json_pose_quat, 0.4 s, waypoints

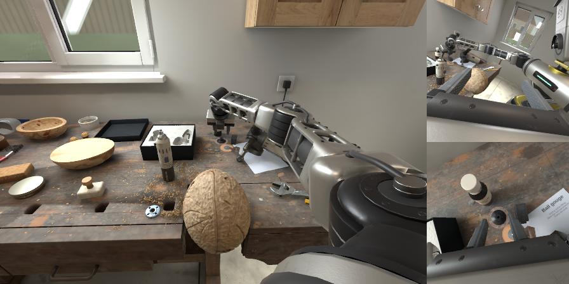R 565 -611 62, 28 -39 -88, -82 -58 0, 44. L 387 49 327, -42 -91 -7, -90 41 13, 110. Camera 101 -65 445, 59 -62 -52, -73 -69 0
{"right": {"position": [0.565, -0.611, 0.062], "rotation": [0.114, 0.861, -0.445, 0.219], "gripper": 0.044}, "left": {"position": [0.387, 0.049, 0.327], "rotation": [0.597, 0.434, -0.589, 0.330], "gripper": 0.110}}

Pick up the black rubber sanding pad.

{"right": {"position": [0.575, -0.619, 0.024], "rotation": [0.114, 0.859, -0.449, 0.218]}}
